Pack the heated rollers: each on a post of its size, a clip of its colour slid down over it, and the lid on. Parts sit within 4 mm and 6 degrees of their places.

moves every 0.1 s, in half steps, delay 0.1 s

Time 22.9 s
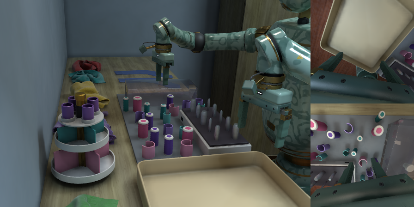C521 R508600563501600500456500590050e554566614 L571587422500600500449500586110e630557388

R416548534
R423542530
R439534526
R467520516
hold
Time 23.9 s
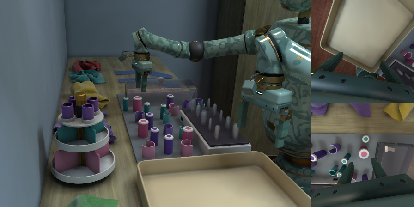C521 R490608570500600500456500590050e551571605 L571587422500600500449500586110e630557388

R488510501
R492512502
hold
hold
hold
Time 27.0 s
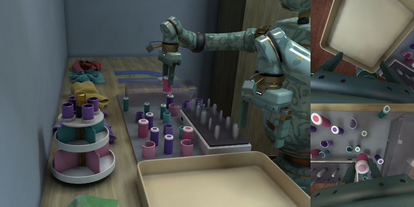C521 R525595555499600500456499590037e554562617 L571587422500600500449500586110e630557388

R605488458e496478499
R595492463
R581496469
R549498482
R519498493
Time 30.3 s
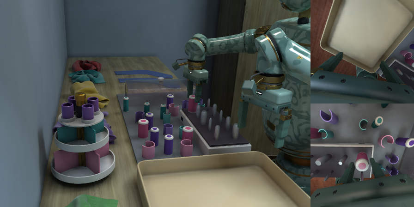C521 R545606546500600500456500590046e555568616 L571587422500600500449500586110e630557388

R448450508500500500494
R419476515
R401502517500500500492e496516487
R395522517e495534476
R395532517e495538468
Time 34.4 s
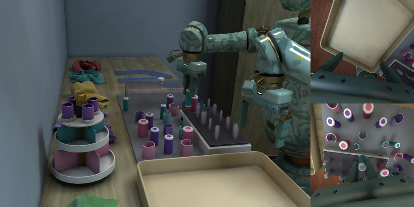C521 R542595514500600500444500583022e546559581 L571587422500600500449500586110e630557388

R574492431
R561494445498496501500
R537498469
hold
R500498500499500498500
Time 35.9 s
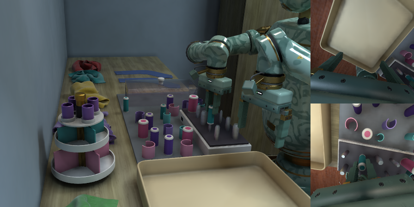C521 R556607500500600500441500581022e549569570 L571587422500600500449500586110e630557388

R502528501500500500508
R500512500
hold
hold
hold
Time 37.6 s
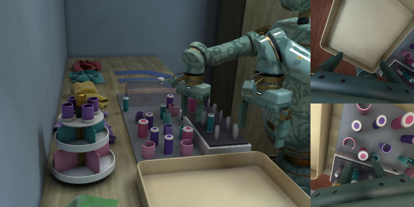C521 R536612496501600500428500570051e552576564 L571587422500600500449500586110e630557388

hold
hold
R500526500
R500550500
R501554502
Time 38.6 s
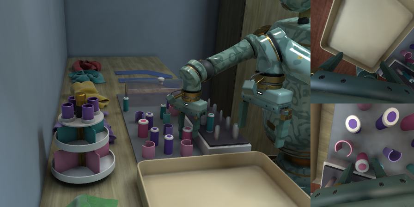C521 R536625496500600500428500570051e556585564 L571587422500600500449500586110e630557388

hold
R502498501500500500479
hold
R500500500
R500500500
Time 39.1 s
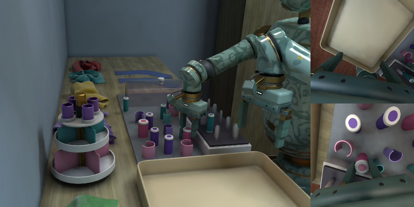C521 R536625496500600500428500569036e556584564 L571587422500600500449500586110e630557388

R500480500500500500493
R502446499500498500504e487468497
R508414500e479444498
R520396497500496500500e474424497
R536394494502496499500e476414496
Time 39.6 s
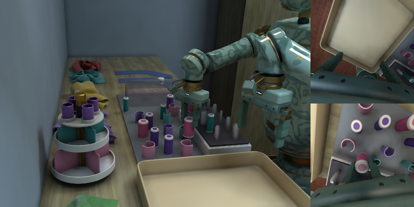C521 R538609496500600499427500568036e552574564 L571587422500600500449500586110e630557388

R554402491502496499500
R573416488500494500500
R589436483499494498500
R601460482501494498500e505456474
R609482480e509474466
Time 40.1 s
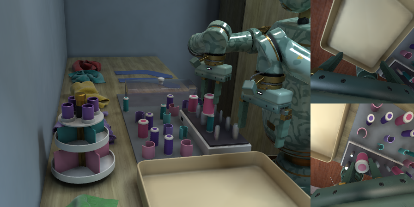C521 R557590492499600500424500565036e549556561 L571587422500600500449500586110e630557388

R607502480500496500500e511492466
R591520483499496498500
R561522489499496498500
R530512496
R508502500
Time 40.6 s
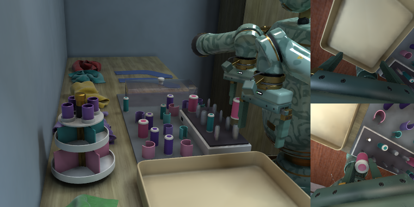C521 R576593488499600500422500563036e552555554 L571587422500600500449500586110e630557388

hold
hold
R500514500
R499528498
R498534499
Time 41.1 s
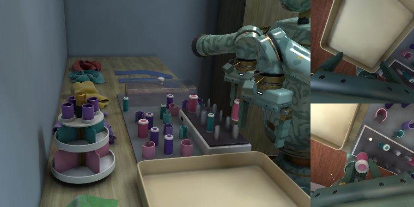C521 R576596488500600500422500563036e552558554 L572587422500600500449500586110e630557388

R500536500e504538501
R501544502e505546503
R501552502e507550504
R501552502e508548506
R501544502500500500510
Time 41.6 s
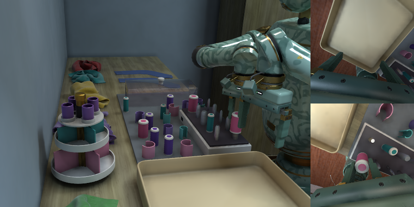C521 R576608488500600500422500563036e554569555 L571587422500600500449500586110e630557388

R501528502500500500509
R500512500
hold
hold
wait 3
R501468502
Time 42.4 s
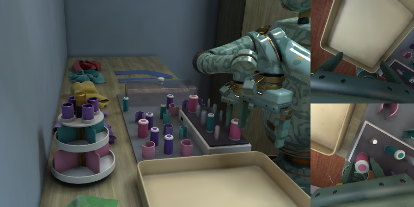C521 R576612488500600500422500563045e554573555 L571587422500600500449500586110e630557388

R497440503
R479440512e485452513
R455456525e483474530
R427476537e482494549
R411496544e485508558
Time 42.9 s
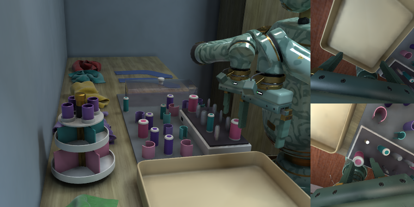C521 R569601492500600500422500562045e550564561 L572587422500600500449500586110e630557388

R403510548e490522559
R404516550501500502497e492528554
R406520549e497530549
R405522547e499530542
R405522547e503530534
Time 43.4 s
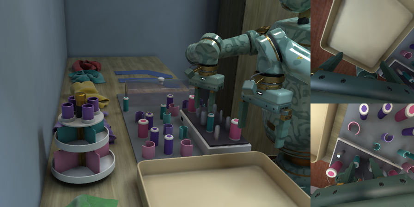C521 R544604504500600500422500562042e549570574 L571587422500600500449500586110e630557388

R406522549e502520531
R404522550e501510527
R405522547
R405520545
R405518545
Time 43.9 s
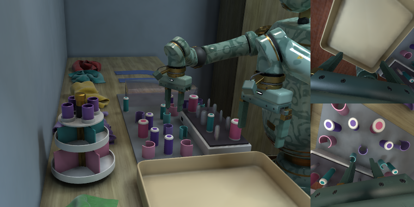C521 R519610517500600500422500562042e549574580 L571587422500600500449500586110e630557388

R418514542
R433510534
R460506520
hold
R499498498
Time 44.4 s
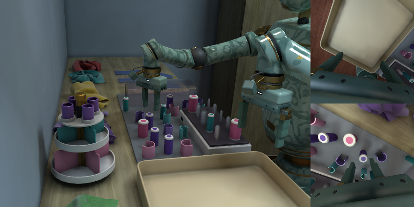C521 R502613526500600500422500562042e549575578 L571587422500600500449500586110e630557388

hold
R501502498
R500524500
R500546500
R501550502
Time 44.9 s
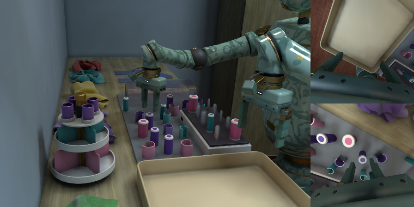C521 R502617526500600500422499562042e550577577 L571587422500600500449500586110e630557388

R502540501
R502524499
R502514499
R500506500
hold
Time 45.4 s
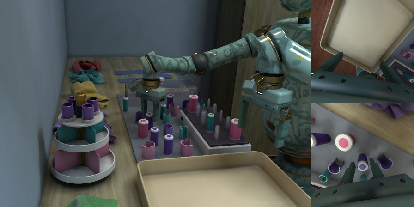C521 R502625526500600500422499562042e552581577 L571587422500600500449500586110e630557388

hold
R502498499500500500480
hold
hold
hold
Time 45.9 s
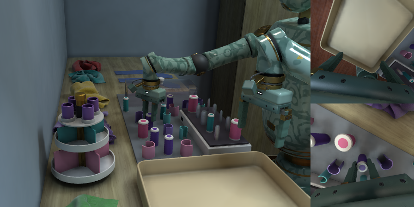C521 R502625526500600501422499562029e552581577 L571587422500600500449500586110e630557388

R502494501
R509468502498500501493
R519436503
R539418506
R560418506
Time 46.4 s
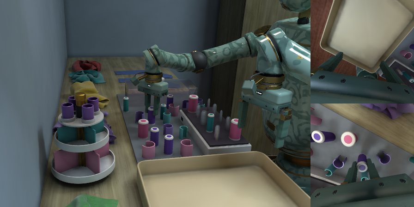C521 R506614526499600499422499562029e550577582 L571587422500600500449500586110e630557388

R577424509
R586436511e491454548
R594444511e494456545
R599452512e495454541
R603462513e498454538
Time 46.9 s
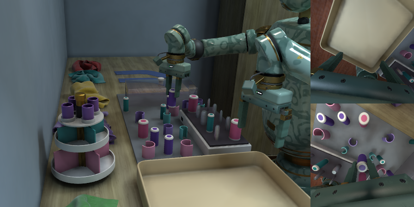C521 R528598528498600499422499562029e548565595 L571587422500600500449500586110e630557388

R601472513e500460529
R594480511e500468521
R577490509e500478515
R545496506e501488504
R519498503501500498500
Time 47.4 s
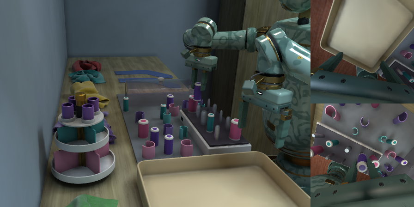C521 R549593531499600499422499563029e548558600 L571587422500600500449500586110e630557388

hold
R500498500
R500502500
R500516500
R498536501
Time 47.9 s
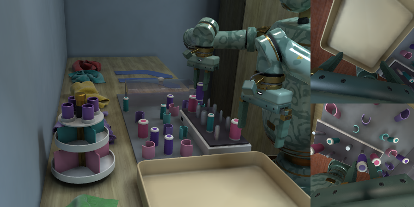C521 R549595531500600500422500563029e548559600 L572587422500600500449500586110e630557388

R498548499
R500558500e508556500
R502562499e513562501
R500562500500500500510e515560502
R500540500500500500509
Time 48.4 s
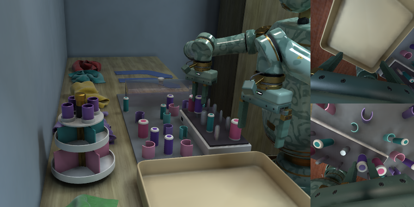C521 R549610531500600500422500562030e551573600 L571587422500600500449500586110e630557388

R500514500
hold
hold
R502500501
hold
hold
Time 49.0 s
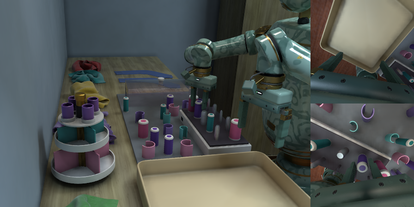C521 R549612531500600500422500562038e551575600 L571587422500600500449500586110e630557388

R500498500
hold
R500494500
R500472500
R499446502
R488440510500496500500
R472448518500490500500
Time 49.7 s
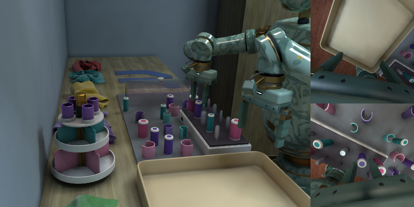C521 R548603531500600500421500562038e549567601 L572587422500600500449500586110e630557388

R449474533500484500500
R429498545500480500497
R422520549500478500500
R422530549501476502500
R424540548501476502500
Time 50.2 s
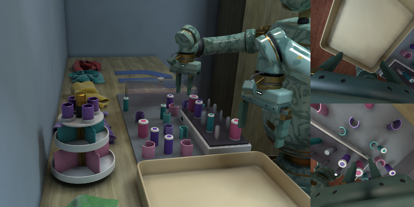C521 R530603542500600500411500546035e552570607 L571587422500600500449500586110e630557388

R428544545501478502500
R438544538501482502500
R452536530501486502500
R474522518501492502500e506516500
R490508507e501502502
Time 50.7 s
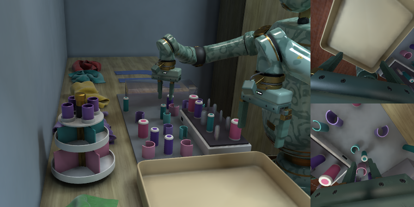C521 R516613551501600500405501533035e555579608 L571587422500600500449500586110e630557388

hold
hold
R502524499
R502548501
R502552501
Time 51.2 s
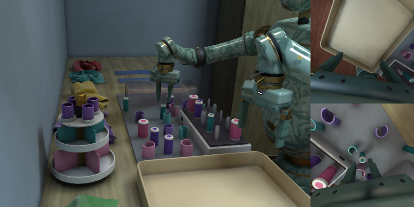C521 R516618551500600500405500532035e556583608 L572587422500600500449500586110e630557388

R500538500
R500526500
R502516499
R502506499
hold
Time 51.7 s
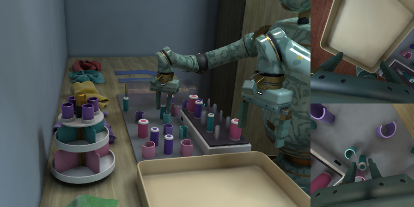C521 R516625551500600500405500533035e558587607 L571587422500600500449500586110e630557388

hold
R500498500500500500480
hold
hold
hold
R502494499
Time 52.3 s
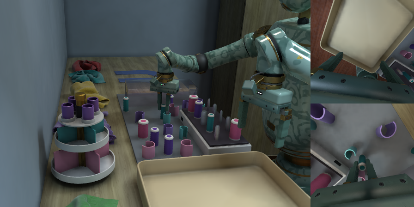C521 R516625551500600500405500533022e558587607 L571587422500600500449500586110e630557388

R502468499
R506436498
R520418490e479442508
R536412480500502500500e479436506
R553420468500504500500e480434502
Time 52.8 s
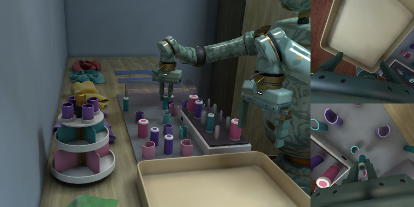C521 R520609549499600500406499533022e554576609 L571587422500600500449500586110e630557388

R564432463499504498500e481436497
R574442459499504498500e483442490
R579450455499504498500e484446482
R583458450499504498500e486452473
R587466448499504498500e486456465
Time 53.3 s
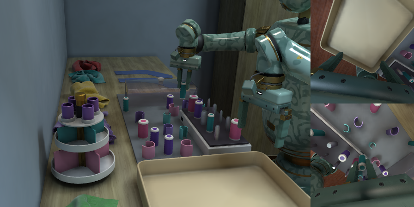C521 R538594538499600500407499537022e550561606 L571587422500600500449500586110e630557388

R589476448e486462458
R589486448499504498500e486470452
R589494446e488476443
R589502448499504498500e491484438
R579510455e494494441
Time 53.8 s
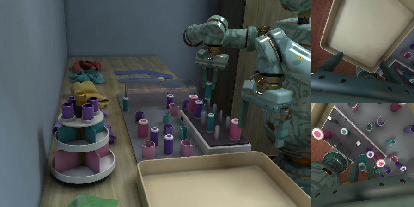C521 R561591524499600500408499540022e546553592 L571587422500600500449500586110e630557388

R561514464e497502451
R536510480e498504471
hold
hold
hold
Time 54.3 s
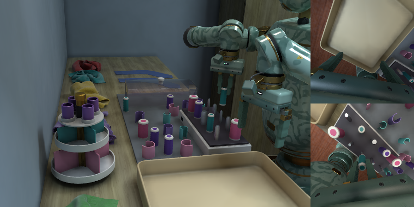C521 R569593519500600500408500540022e546553586 L571587422500600500449500586110e630557388

R499514498
R498528499
R498534501
R501536502
R502544499e504546501
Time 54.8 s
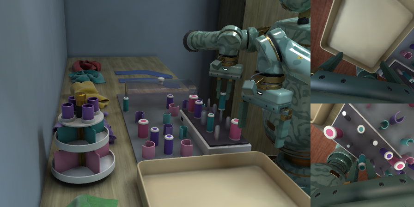C521 R569600519500600500408500540022e546559586 L571587422500600500449500586110e630557388

R500554500e507556502
R500554500e509552504
R501546502500500500510e509542504
R500526500500500500509
R500512500
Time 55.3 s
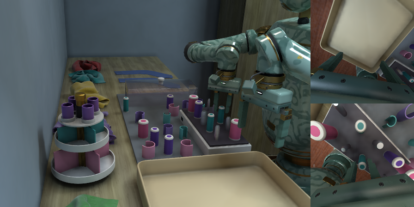C521 R569612519500600500408500540031e548570587 L572587422500600500449500586110e630557388

hold
hold
hold
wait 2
R502468501
R499436504
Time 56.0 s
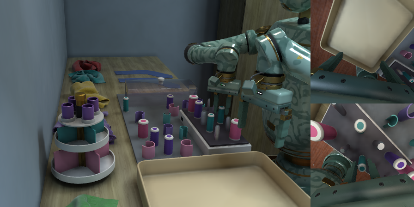C521 R569610519500600500408500540031e548569587 L571587422500600500449500586110e630557388

R490424515501502502500e491434513
R480430531500504500503e497446532
R461450555500506500500e503466563
R446476575500506500504e512488586
R440496583500506500500e520506594
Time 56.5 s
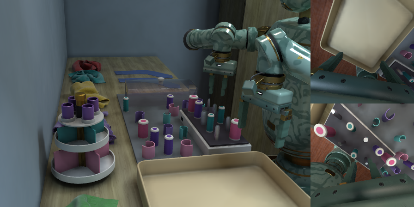C521 R561596530500600500410500544038e548557599 L571587422500600500449500586110e630557388

R441508585500506500504e526518592
R440518583502506499500e531526587
R439524586502508499500e537530579
R438528584501508502500e541532572
R440530583501508502500e541532565
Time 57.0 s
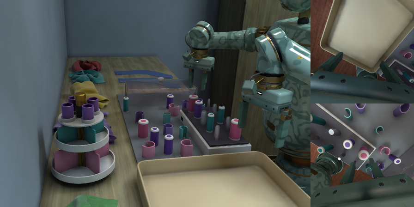C521 R545600552500600499413500549042e556564621 L571587422500600500449500586110e630557388

R442534583502506501500e540530555
R440536581502506499500e538528547
R442536581500508500500e539528541
R444536580501508502500e534528534
R449532570
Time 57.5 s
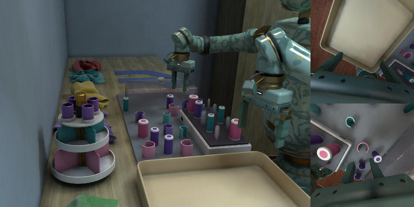C521 R530609574500600500416501554042e567571633 L571587422500600500449500586110e630557388

R459526555501504502500
R478514531
R493504512
hold
hold
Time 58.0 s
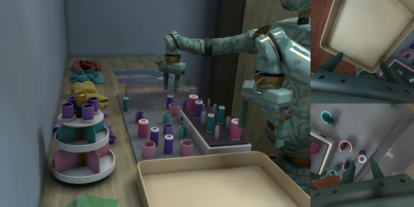C521 R524613582500600500417500556042e570573636 L572587422500600500449500586110e630557388

R501526498
R501550498
R502552499
R500536500
R500524500
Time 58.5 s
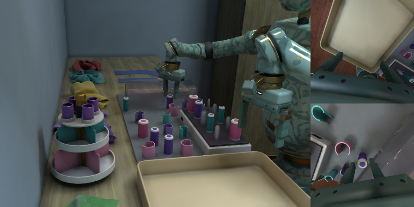C521 R524622581500600500417500556042e571579635 L571587422500600500449500586110e630557388

R502516499
R502508499
hold
hold
R500498500500500500480
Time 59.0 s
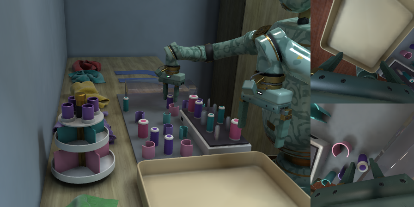C521 R524625581500600500417500556042e572580635 L571587422500600500449500586110e630557388

hold
hold
hold
R502494499
R502466499
R505436496500502500500
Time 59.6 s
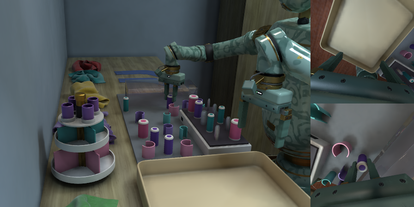C521 R524624581500600500417500556029e571578635 L571587422500600500449500586110e630557388

R517418485500508500500
R529414471500514500500
R539420456499516498500
R549430445499516498500
R557442438499518498500e470458473
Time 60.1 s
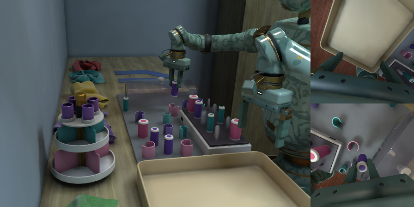C521 R531603574499600500423500564029e565564634 L571587422500600500449500586110e630557388

R562450433499520498500
R565460428499520498500
R568466425500520500500
R570476424500518500500
R570484424499518498500e464472439
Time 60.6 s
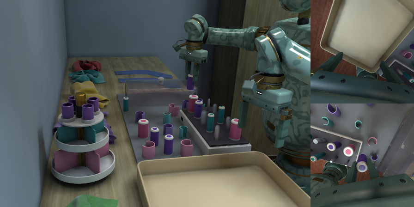C521 R547592556499600500435499576029e557553623 L571587422500600500449500586110e630557388

R570492422499518498500e464478431
R570500422499516498500e466482424
R562510433498514499500
R549516447498510499500
R529512469
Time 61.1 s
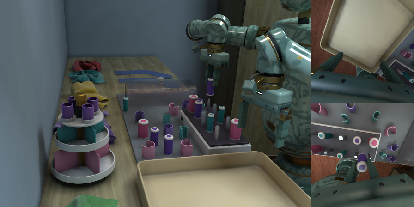C521 R564592537500600501447499585029e549549605 L572587421500600500449500586110e630557388

hold
hold
hold
hold
R502512499
